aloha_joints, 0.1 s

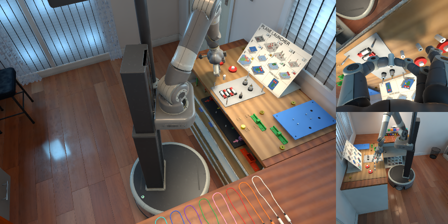R joints -38 26 25 122 -51 42 4, 343 384 907, 22 -2 -98, 19 98 2, 10, tips 0 -20 157, 30 95 176, 0 13 160, -30 107 171. Torso joints 757. Base. Camera 85 -848 1955, -5 65 -76, 100 1 -5
[-0.665, 0.457, 0.442, 2.124, -0.897, 0.728, 0.077, 0.06, 0.000, -0.020, 0.157, 0.030, 0.095, 0.176, 0.000, 0.013, 0.160, -0.030, 0.107, 0.171, 0.757, 0.000, 0.000, 0.000]

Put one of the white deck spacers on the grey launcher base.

[-0.857, 0.388, 0.354, 2.253, -1.144, 0.792, 0.429, 0.00, 0.000, -0.015, 0.155, 0.030, 0.095, 0.176, 0.000, 0.006, 0.156, -0.030, 0.108, 0.171, 0.757, 0.000, 0.000, 0.000]
